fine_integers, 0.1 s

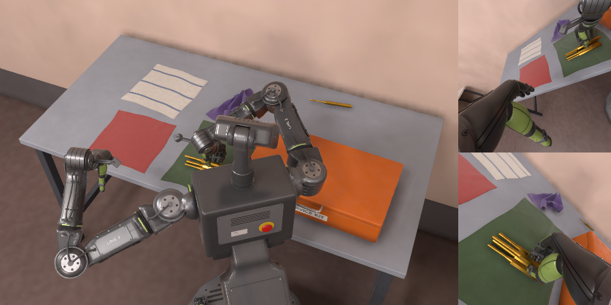R 393 32 55, -6 4 -100, 83 -55 -8, 10, tips 15 33 124, 22 58 126, 4 59 126, -12 58 121, -28 53 109. L 271 402 231, 0 0 -100, -94 35 0, 96, tips 15 12 123, 21 -106 124, 4 -106 125, -13 -107 122, -28 -104 102. Base. Camera -917 248 1562, 66 -15 -74, -24 -97 -2
39323,3205,5519,-27021,-14592,551,1049,1517,3295,12410,2188,5830,12590,416,5857,12581,-1190,5787,12111,-2782,5349,10904,27067,40167,23150,17889,-25813,-46,9600,1505,1199,12308,2111,-10566,12424,395,-10619,12530,-1256,-10691,12154,-2815,-10438,10222,0,0,0

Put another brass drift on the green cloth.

39294,3179,4965,-27057,-14534,560,0,1814,5295,11709,2064,4537,12088,474,5109,12253,-1288,5687,12110,-2775,5345,10905,27083,40181,23142,17899,-25827,-55,9600,1503,1195,12310,2112,-10562,12425,394,-10616,12531,-1257,-10692,12153,-2815,-10436,10223,6,25,1
